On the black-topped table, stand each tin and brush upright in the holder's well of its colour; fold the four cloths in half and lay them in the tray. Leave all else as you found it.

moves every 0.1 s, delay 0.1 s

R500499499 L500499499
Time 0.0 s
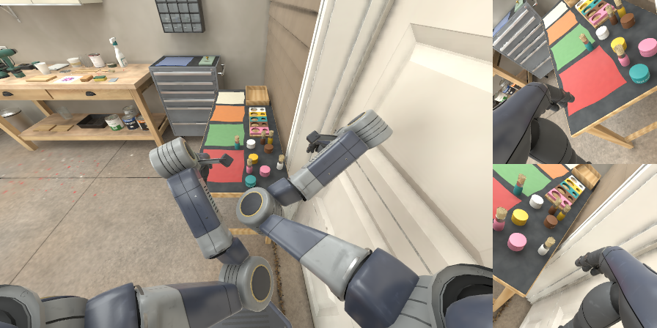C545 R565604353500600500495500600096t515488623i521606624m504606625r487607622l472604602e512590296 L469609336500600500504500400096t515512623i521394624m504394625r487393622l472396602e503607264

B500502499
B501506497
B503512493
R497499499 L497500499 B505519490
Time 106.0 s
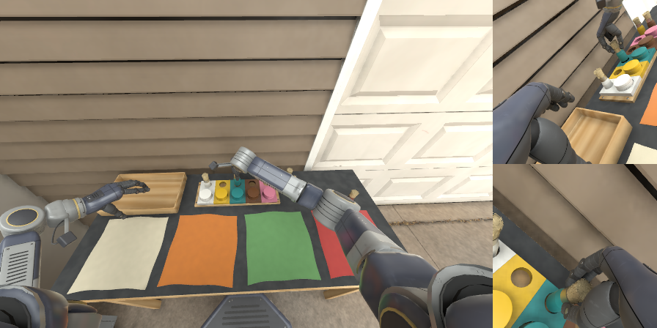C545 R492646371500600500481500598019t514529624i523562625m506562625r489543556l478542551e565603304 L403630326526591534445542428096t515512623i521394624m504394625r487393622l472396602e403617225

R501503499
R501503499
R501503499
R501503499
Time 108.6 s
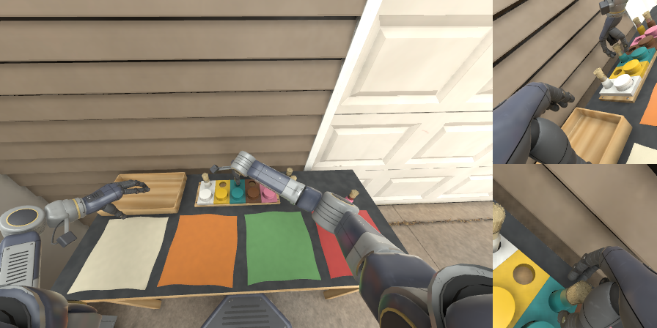C545 R492650371500600500481500598044t515517625i523576626m507576625r490540566l478539559e564604303 L403630326526591534445542428096t515512623i521394624m504394625r487393622l472396602e403617225

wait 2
R501491499
R501481499
R501471499e501487509
R502466499
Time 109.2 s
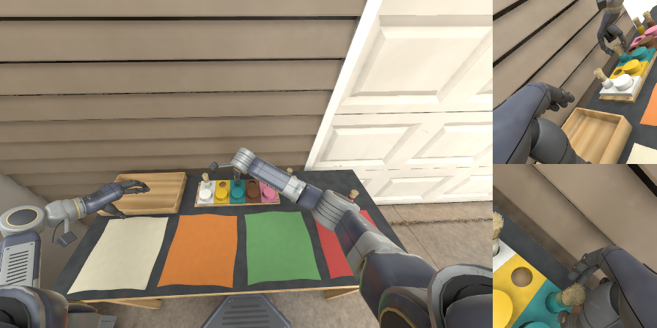C545 R492645371500600500482500598044t515517625i523576626m507576625r490540566l479540560e564603303 L403630326526591534445542428096t515512623i521394624m504394625r487393622l472396602e403617225

R509467499500503500500
R517472499500507500500
R525484498500512500500
R531495498500515500500
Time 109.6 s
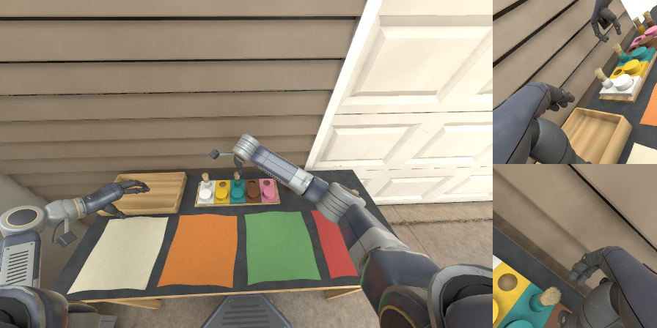C545 R496632371500600500489500599044t515517625i523576626m507576625r490540566l479540560e567598306 L403630326526591534445542428096t515512623i521394624m504394625r487393622l472396602e404617225

R535500497499517500500e513503495
R536500498499517500500
R535500498500517499500
R535501497500517499500
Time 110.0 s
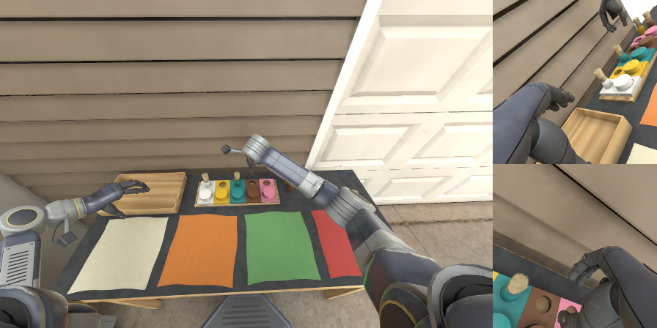C545 R511632370499600500514500599044t515517625i523576626m507576625r490540566l479540560e572600304 L403630326526591534445542428096t515512623i521394624m504394625r487393622l472396602e403617225

R535501497500516500500
R536500498500516500500e512503494
R536500498500517500500e511501495
R536500498500517500500e509502495
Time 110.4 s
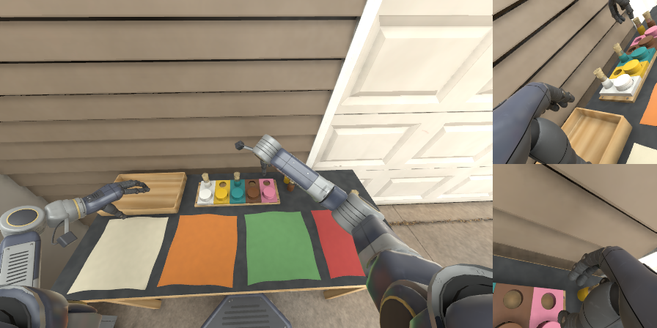C545 R527632370500600500539500592044t515517625i523576626m507576625r490540566l479540560e577603301 L403630326526591534445542428096t515512623i521394624m504394625r487393622l472396602e403617225

R535500497500517500500e508503495
R535500497500517499500e508502495
R535500497500516499500e507502495
R535501498500517500500e507501496
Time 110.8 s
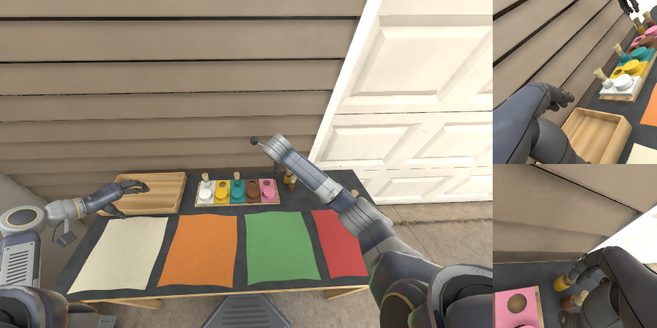C545 R542632369500600500561500579044t515517625i523576626m507576625r490540566l479540560e582604298 L403630326526591534445542428096t515512623i521394624m504394625r487393622l472396602e403617225

R532502498499517500500
R528504498499515500500
R521519498500510500500
R514534498
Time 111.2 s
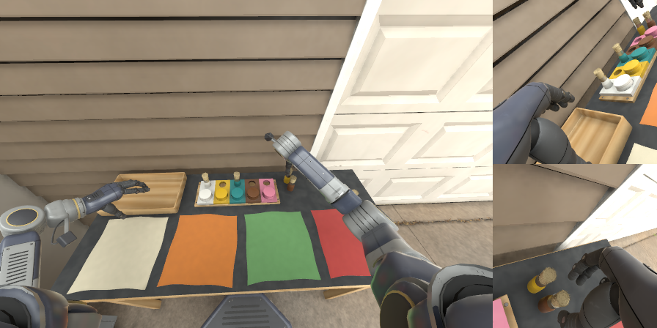C545 R555634369500600500578500563044t515517625i523576626m507576625r490540566l479540560e584605296 L403630326525591534445542428096t515512623i521394624m504394625r487393622l472396602e403617225

R507537499500501499500
R502532499e498508493
R500524499
R501516499
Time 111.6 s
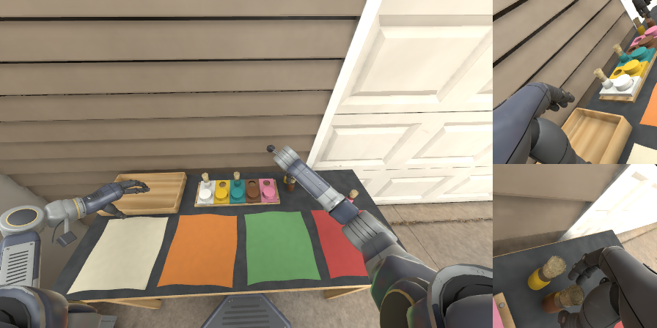C545 R557650368501600499579500561044t515517625i523576626m507576625r490540566l479540560e584610291 L403630326525591534445542428096t515512623i521394624m504394625r487393622l472396602e403617225

R500508499
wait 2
R501499499
Rt500505500i500495500m500495500
Rt500506500i500494500
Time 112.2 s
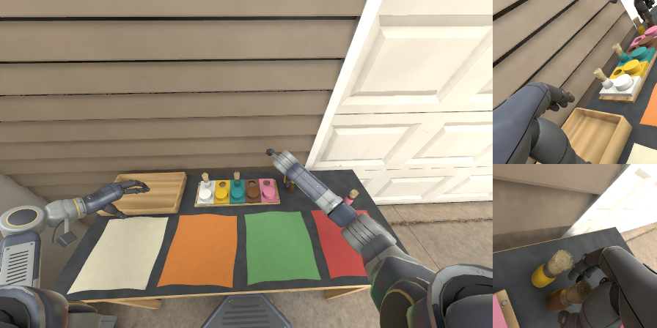C545 R557653369500600500579500561044t515517625i523576626m507576625r490540566l479540560e584612290 L403630326525591534445542428096t515512623i521394624m504394625r487393622l472396602e403617225

Ri500494500m500495500
Rt500505500i500494500m500494500
Rt500505500i500494500m500495500
Rt500505500i500494500m500494500
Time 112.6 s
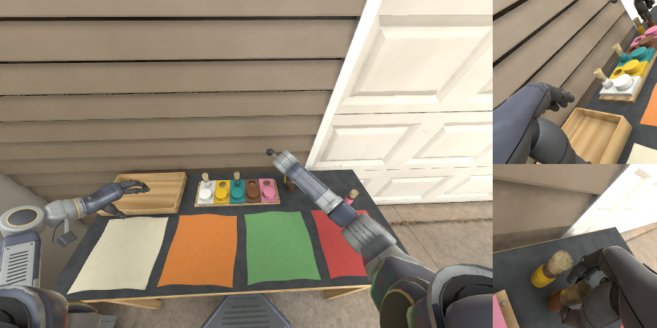C545 R557653369500600500579500561031t515523625i523569626m507570626r490540566l479540560e584612290 L403630326525591534445542428096t515512623i521394624m504394625r487393622l472396602e403617225

Rt500505500i500494500m500494500
Rt500505500i500494500m500494500
Rt500501500m500499500
Rt501507498i500497499m499498499
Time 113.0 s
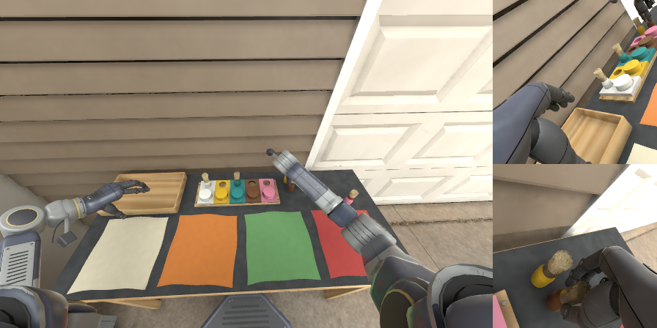C545 R557653369500600500579500561021t515527625i524562626m507563626r490540566l479540560e584612290 L403630326525591534445542428096t515512623i521394624m504394625r487393622l472396602e403617225

Rt501513496i499496498m499495497r500500497l500500498
hold
Rt501511497i499495498r500500497l501500497
Ri499494498r500500497
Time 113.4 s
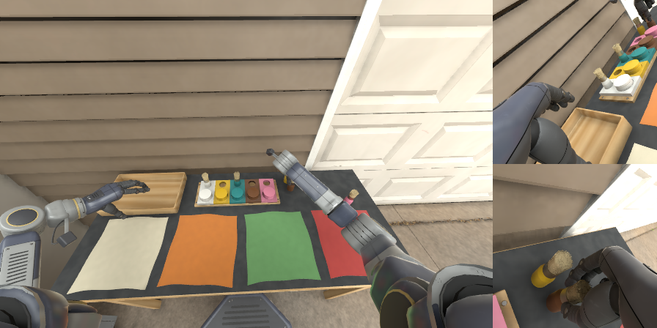C545 R557653369500600500579500561019t515529624i524563626m506563625r490540564l479540558e584612290 L403630326525591534445542428096t515512623i521394624m504394625r487393622l472396602e403617225

Rl501501498
Rr500500497l500500498
hold
Rr500501497l500500498
hold
Rr500501497l500501498
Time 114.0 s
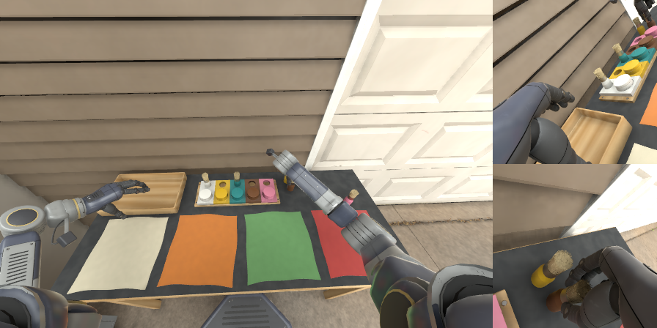C545 R557653369500600500579500561019t515529624i524562625m506563625r490541559l479540554e584612290 L403630326525591534445542428096t515512623i521394624m504394625r487393622l472396602e403617225

hold
hold
Rt500510497r500501499l500501498
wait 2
Rr499501499
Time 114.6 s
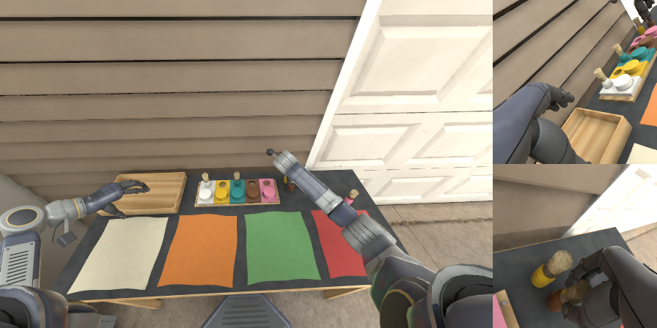C545 R557653369500600500579500561019t515529624i524562625m506563625r490542556l478542551e584612290 L403630326525591534445542428096t515512623i521394624m504394625r487393622l472396602e403617225

hold
R500499499
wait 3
R501492499
R501484499
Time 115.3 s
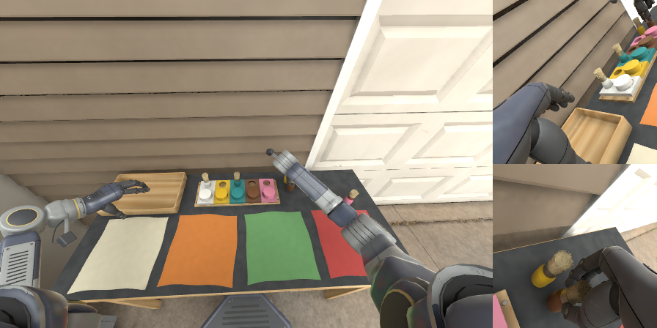C545 R557652368500600500579500561019t514529624i524562625m506563625r490543556l478542551e584611290 L403630326525591534445542428096t515512623i521394624m504394625r487393622l472396602e403617225

R501475499
R498470499
R490469497500497501500
R480472495500494500500e498489511
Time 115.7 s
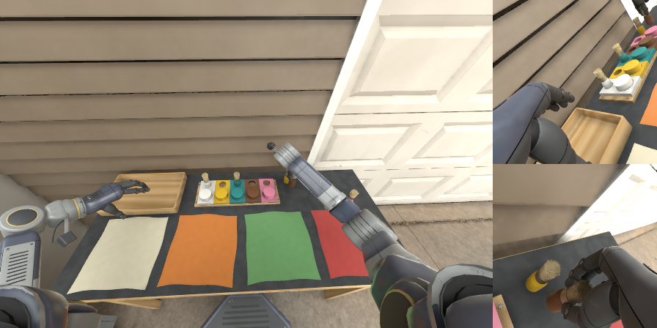C545 R557643369500600500579500561019t514529624i524562625m506563625r490543556l478542551e584609292 L403630326525591534445542428096t515512623i521394624m504394625r487393622l472396602e403617225

R474483495500490500500e497492509
R473494498500487500500
R474499500500485500500
R475499502500485500500
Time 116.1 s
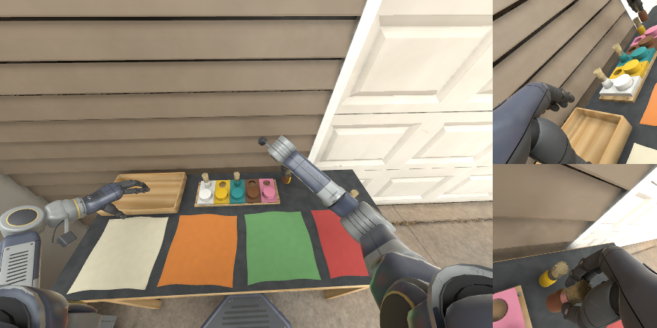C545 R546635367500600500569500572019t514529624i524562625m506563625r490543556l478542551e583606296 L403630326526591534445542428096t515512623i521394624m504394625r487393622l472396602e403617225

R476499502500485500500
R476499503500484501500
R476499503500484501500
R475499503500484500500e497494506
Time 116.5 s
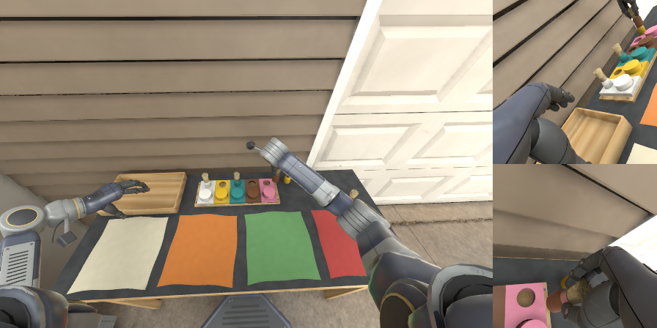C545 R535635368500600500551500586019t514529624i524562625m506563625r490543556l478542551e580605297 L403630326525591534445542428096t515512623i521394624m504394625r487393622l472396602e403617225

R473499503501484500500
R472499503501485501500
R471499503500484501500
R472499503500484500500
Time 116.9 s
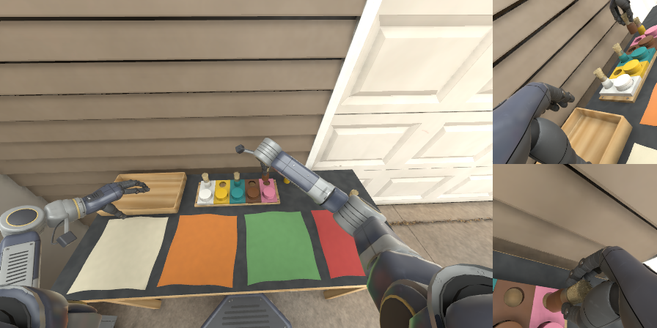C545 R523635370500600500529500596019t514529624i524562625m506563625r490543556l478542551e578604300 L403630326525591534445542428096t515512623i521394624m504394625r487393622l472396602e403617225

R475501503500485500500t501512497i499493498
R480504502500487501500
R487511501501492501500e497500501
R493519500t502513497m500494498
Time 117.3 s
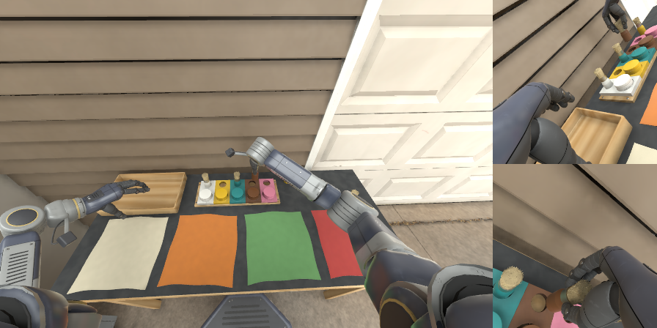C545 R512636372500600499506501600019t514529624i524562625m506563625r490543556l478542551e574602302 L403630326526591534445542428096t515512623i521394624m504394625r487393622l472396602e403617225

R498519499
R500514499
R501507499
hold
